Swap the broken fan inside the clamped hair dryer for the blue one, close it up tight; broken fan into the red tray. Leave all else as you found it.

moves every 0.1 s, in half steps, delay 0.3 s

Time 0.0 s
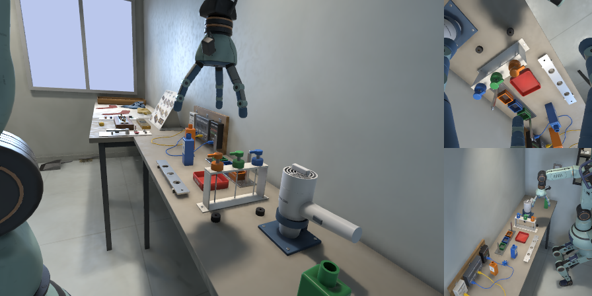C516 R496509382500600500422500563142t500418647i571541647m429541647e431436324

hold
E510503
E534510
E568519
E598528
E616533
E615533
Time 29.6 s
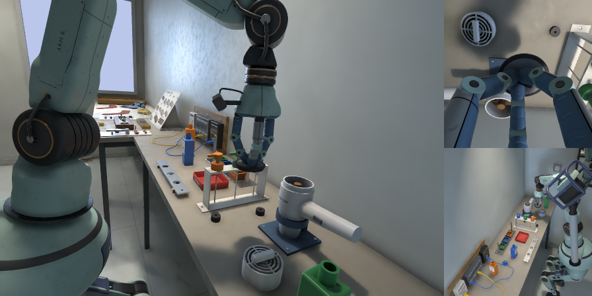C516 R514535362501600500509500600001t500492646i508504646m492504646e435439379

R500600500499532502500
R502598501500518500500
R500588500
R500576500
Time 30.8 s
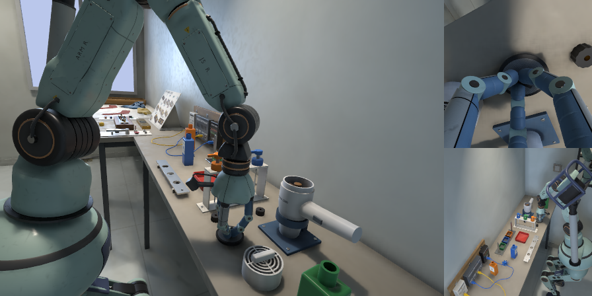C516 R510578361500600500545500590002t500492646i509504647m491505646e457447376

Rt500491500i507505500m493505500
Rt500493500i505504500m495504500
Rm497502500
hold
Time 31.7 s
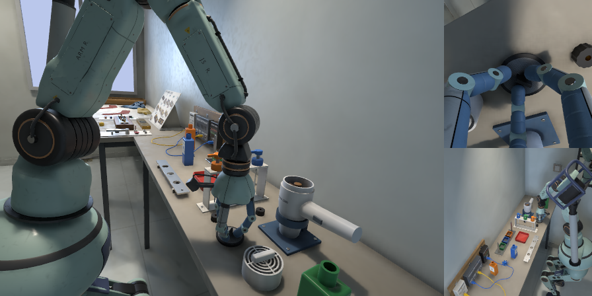C516 R510577361500600500545500590020t500482646i516509647m485509646e456446376

R500450500
R498430499
R498414499
R500402500500498500500
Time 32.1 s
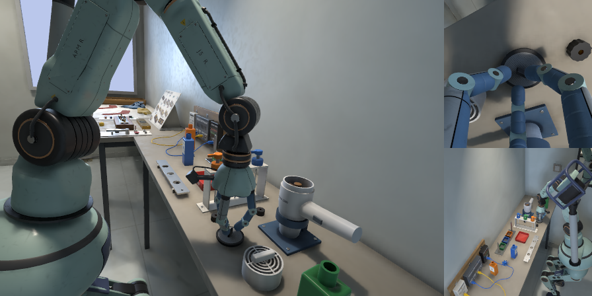C516 R510570361500600500545500589020t500482646i516509647m485509646e451444377

R502400501499492502500
R508402502499484502500
R525406506500472500500
R544414508500464500500
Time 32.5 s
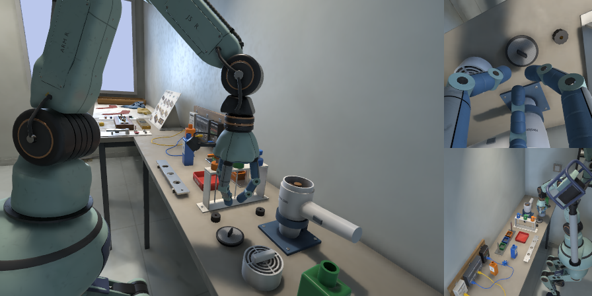C516 R510546361500600500541500591020t500482646i516509647m485509646e438439379

R565434513499460502500
R584456519499458502500
R596480520500458500500
R598496521501458498500
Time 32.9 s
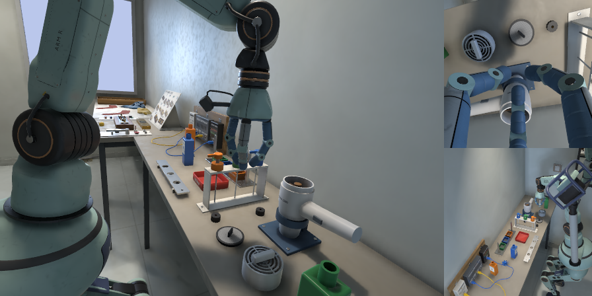C516 R519530363500600500519500598020t500482646i516509647m485509646e438439379

R589504518500460500500
R577508516500462500500
R557512512501470498500
R539516508501480498500
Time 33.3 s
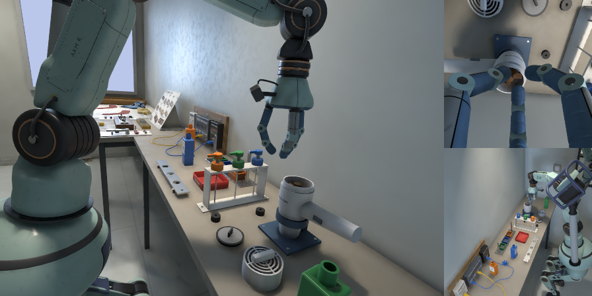C516 R539528367499600500488500599020t500482646i516509647m485509646e455446377

R520516504501490498500
R506514502
R500510500
R500504500
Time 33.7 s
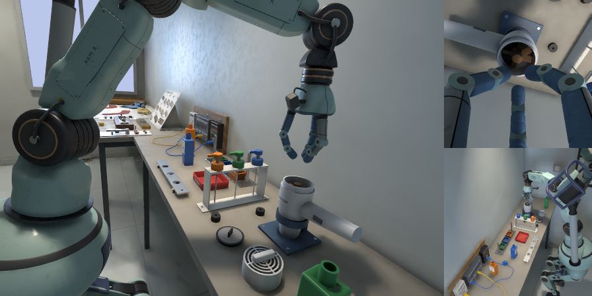C516 R549532369500600500471500596020t500482646i516509647m485509646e463451377

hold
hold
R500514500
R500530500
R499542502
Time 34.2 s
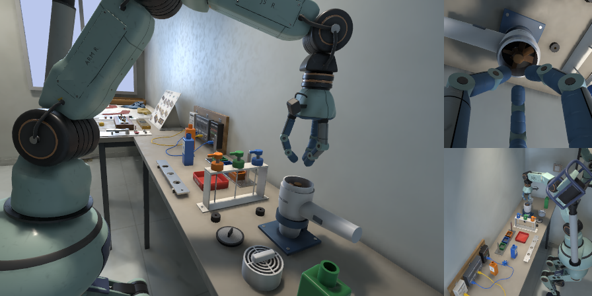C516 R549532369500600500472500596020t500482646i516509647m485509646e463451377

R499546502
R500540500
R500530500
R500520500
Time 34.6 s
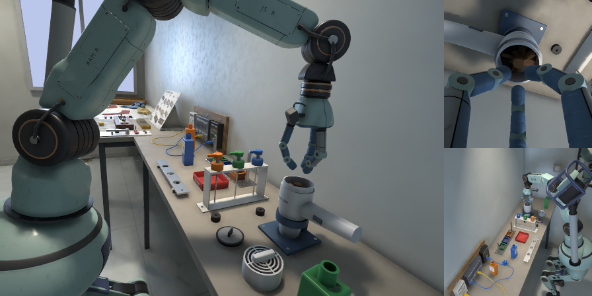C516 R548539370500600500472500596020t500482646i516509647m485509646e465452377

R500514500
hold
hold
Rt500504500i495497500m504498500
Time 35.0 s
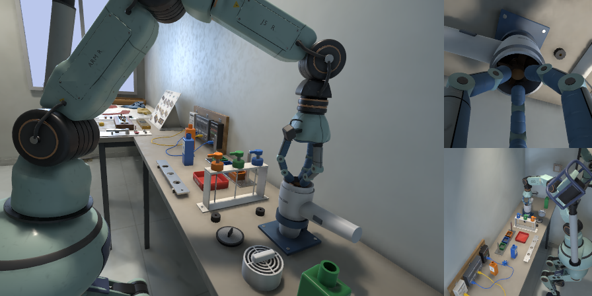C516 R548545369500600500472500596020t500482646i516509647m485509646e466453377

hold
Rt500504500m504498500
Rt500504500i495497499m504497500
Rt500504500i495497499m504497500
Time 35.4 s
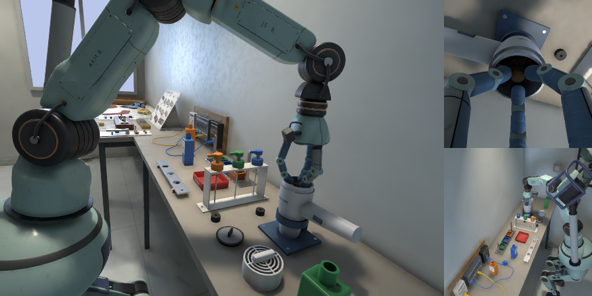C516 R548546370500600500472500596016t500484646i514508647m486508647e466453377

Rt500504500i499500499m504497500
Rt500505497i492495495m507496495
Rm507496495
Rt500505497i491495496m508496495
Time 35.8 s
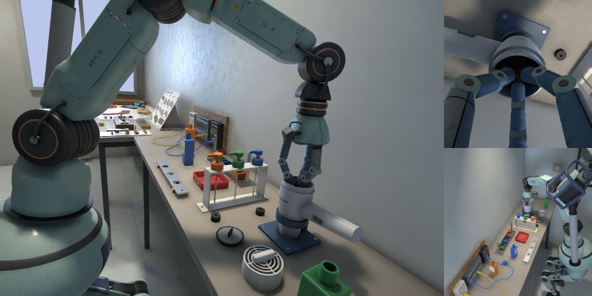C516 R548546370500600500472500596008t500488647i510506647m490506647e466453377

R500506500t500505499m508496496
R502508501t500505498i490494495m509495495
R502510501t500506497i489494494m511494494
Rt500507496i487493493
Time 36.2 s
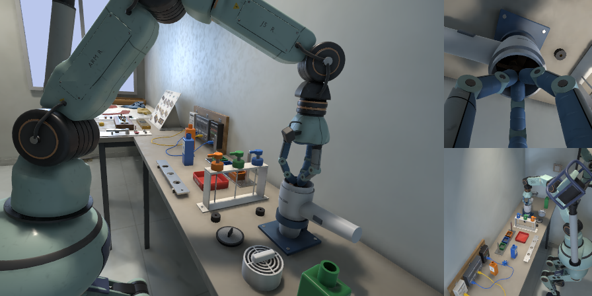C516 R548546370500600500472500596003t500491645i509505646m491505646e466453377

Rt500508496m513493492
Rt500509496i485492492
Rt500510495i484491491m515492491
R502508501i483491490m516491490
Rt500511494i482490489m517491489
R500506500t500512493i481490488m518490488
R501504498t500513493i480489487m519490487
hold
R502502501t500514492i479488485m521489485
Rt500515491i478487484m522488484
Rt500516491i477487483
Rt500516490i476486482m523487482
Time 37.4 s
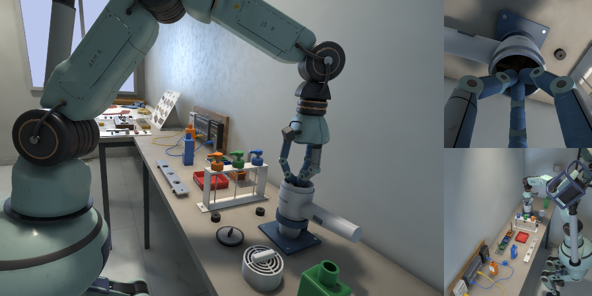C516 R548545370500600500472500596003t500491645i509505647m492504646e466453377

Rt500517489i475486481m524486481
Rt500518489i474485480m525486481
Rt500519488i473485479m526485479
Ri472484478
Rt500520487i472484477m528484477
Rt500521486i471483475m528484476
Ri470483475m529484475
Rt500522485i469483473m530483474
Rt500523484i468482472m531483473
Rt500523484i468482471m531482472
Rt500517488i467483471m532483471
Rt500518487i466483469m533483470
R501500496i466482468m533483469
Rt500519486i465482467m534482468
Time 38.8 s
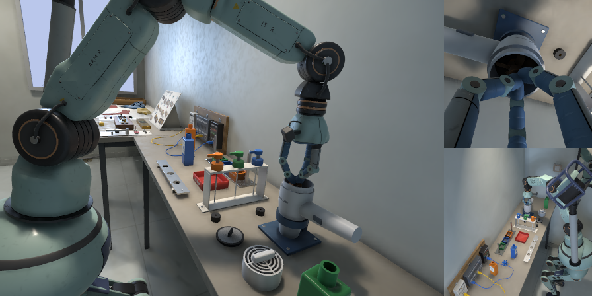C516 R548546370500600500472500596000t500498642i509503646m492503646e466453377

Ri464481466m535482467
Rt500520485i464481465m535481466
Rt500518486i465482467m534482468
Rt500512491i471486476m528486477
Rt500506495i478490484m521490484
Rt500501499i486494491m514494491
Rt500495502i494499497m505499497
Rt500494503i497500499m503501499
Rt500495502
hold
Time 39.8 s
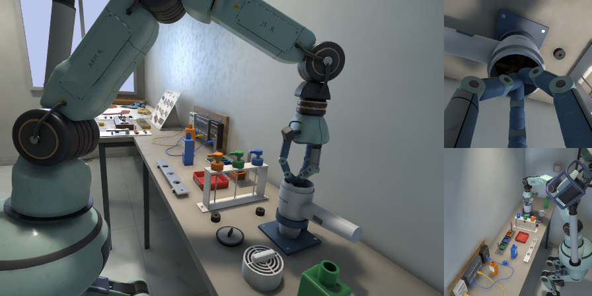C516 R548545370500600500472500596000t500496642i509504646m491504646e466453377

Rt500506496i487493492m512494492
Rt500520487i472484476m528484476
Rt500530476i461478456m539478457
Rt500525480i461479458m538479459
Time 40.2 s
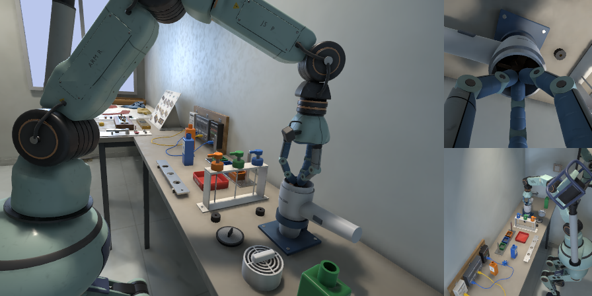C516 R548545370500600500472500596003t500491644i509505647m491505646e466453377

R501498498t500517488i466482468m533483469
R501496498t500511492i472486476m527486477
R501494498t500505496i478490484m521490485
Rt500499500i488494492m511494493
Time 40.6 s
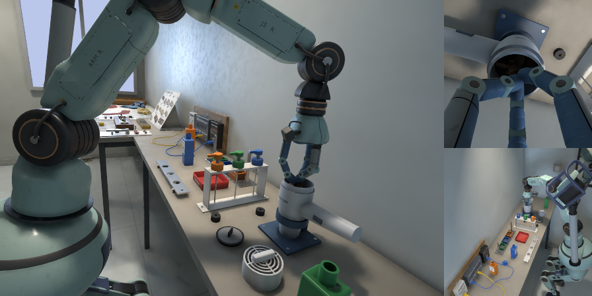C516 R548546370500600500472500596000t500499640i508503646m491503646e466453377

R500498500t500493503i497498498m503499498
R500498500t500491505i500501502m499502502
R500496500t500491505m499502503
Rm500501502
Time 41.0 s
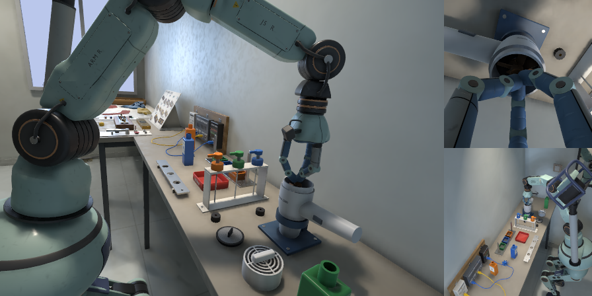C516 R548545370500600500472500596000t500497640i507504645m493504645e466452377

R500498500t500498501i498499500m502499500
R500498500t500500501m503498500
Rt500499501i498498500
R500498500t500509495i484491489m516491489
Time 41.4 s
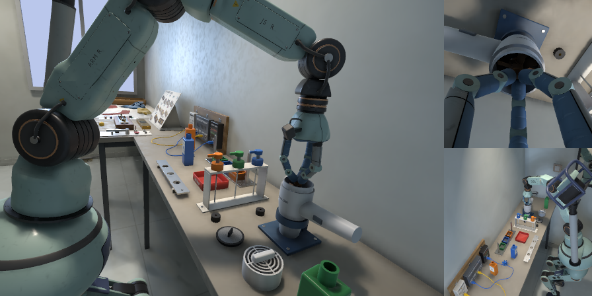C516 R548544370500600500472500596005t500488645i507505647m492506648e466452377

R500496500t500501500i498499499m503499499
Rt500502501i499501500
R500498500t500500502
R502498501t500503501
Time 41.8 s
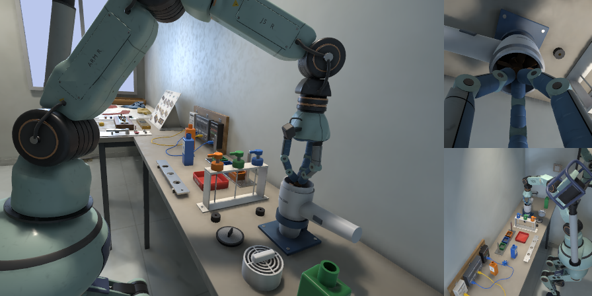C516 R548544370500600500472500596000t500490645i505502646m494502647e465452377

Rt500504500
R500500500t500505500
Rt500508496i489494493m512493493
Rt500503497i493497496m507496496
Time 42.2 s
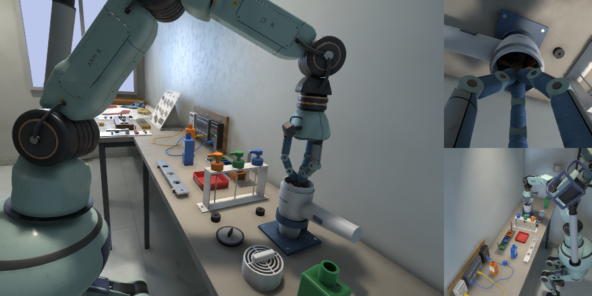C516 R548543370500600500472500596001t500491647i507504648m493504648e466452377

Rt500503498
R500504500t500500499i497499498m502499498
R501506498t500498500i502502499m498502499
Rt500489500i511507500m489506499
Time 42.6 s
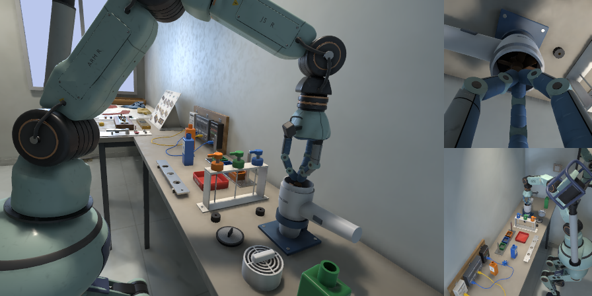C516 R548543370500600500472500596000t500492646i506504647m494504648e465452377

R500502500m489506500
Rm491505500
Ri504502500
Rm499501500
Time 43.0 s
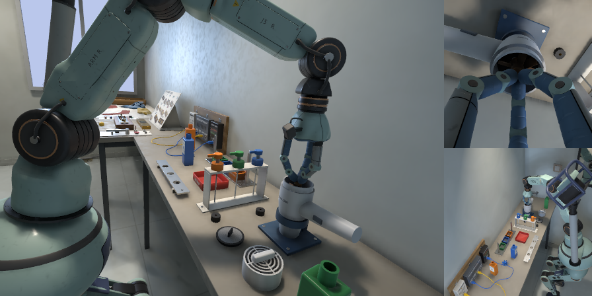C516 R548544370500600500472500596010t500486646i511507647m489507647e466452377

hold
Ri500499499m501499499
hold
Rm501499500
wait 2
R500506500
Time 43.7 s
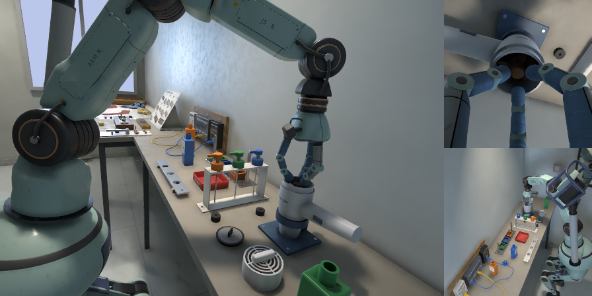C516 R548544370500600500472500596022t500481646i517509646m484510647e466452377

R500510500
R500510500
R500506500
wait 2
Rt500504501i497498501m505497500
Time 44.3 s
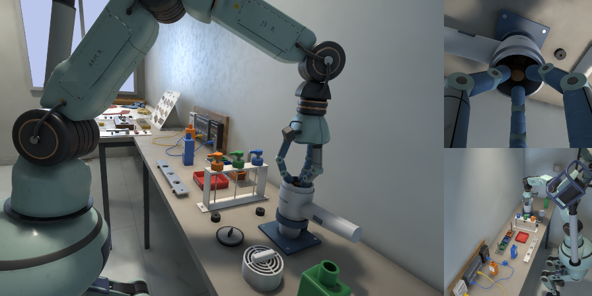C516 R548546370500600500472500596022t500481646i517509646m484510647e466453377

Rt500504501
Rt500505500i496498500m505497500
Rt500506500i495497500m505497500
Rt500506500i495497500m505497500
Rt500501500i495498500m501499500
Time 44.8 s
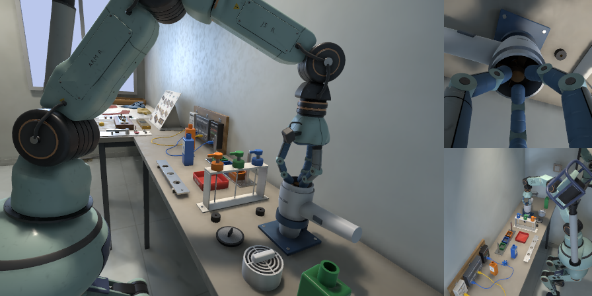C516 R548546370500600500472500596015t500484647i515508647m488507647e466453377

Rt500502498i498499499m502498498
Rt500509495i492496495m509494494
R500504500t500509496
R500506500m508495496
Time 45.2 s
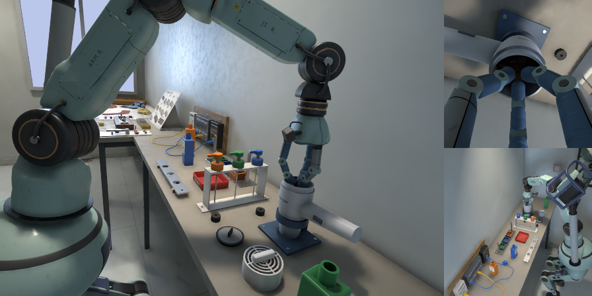C516 R548546370500600500472500596009t500487648i511506648m490506648e466453377

R500510500t500506498i493496496m508495496
Rt500506497i492495495m510494495
Rt500507497i491495495m511494494
Rt500508496i490494494m512493493
Rt500509495i488493493m513493492
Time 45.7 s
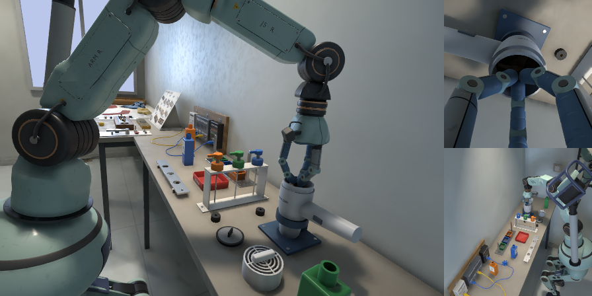C516 R548546370500600500472500596003t500491646i509505646m492505646e466453377

R500508500t500510495i487493492m514492491
hold
R500506500t500511494i485492491m516491490
R500504500t500512494i484491490m517490489
R500502500t500513493i483490489m518490488
Rt500514492i482490488m519489487
hold
Rt500515491i480489486m521488485
hold
Rt500517490i479488484m523487483
Rt500518489i478487483
Ri477487483m524486482
Rt500519488i476486481m525485480
hold
Rt500521487i474485479m527484478
hold
Rt500522485i473484477m529483476
Rt500523485i472484476m529483475
R500500500t500524484i471483475m530483474
Ri470483474m531482473
Rt500525483i469482473m532482472
Rt500526482i469482472m532481471
Ri468482471m533481470
Rt500527481i467481470m534480469
Rt500528480i467481468m534480467
Rt500528479i466480467m535480466
Rt500529478i465480466m536479464
hold
Rt500530477i464479464m537479462
Rt500531476i464479463m537478461
Ri463479462m538478460
Rt500532475i462478461m538478459
Rt500533474i462478459m539477457
R500498500
Rt500534473i461477457m540477455
R500496500
R500494500
hold
R500492500
hold
R500490500
hold
R498492499
R500498500
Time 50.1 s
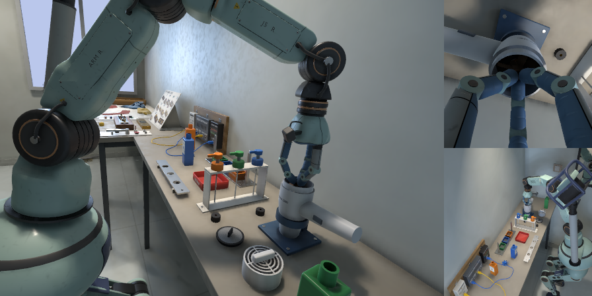C516 R548546370500600500472500596003t500491646i509505646m492505646e466453377

hold
R500498500
Rt500532475i462478460m538478459
R500498500t500527481i467481469m534480468
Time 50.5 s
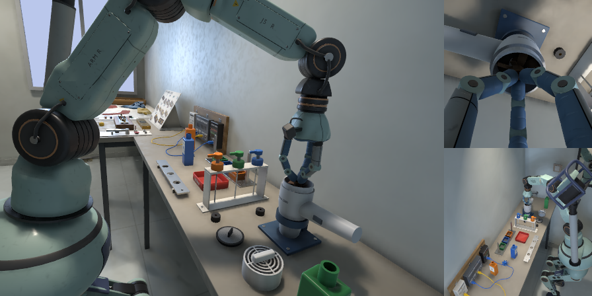C516 R548544370500600500472500596003t500491646i509505646m492505646e466452377

Rt500525483i469482473m532482472
hold
Rm532482471
hold
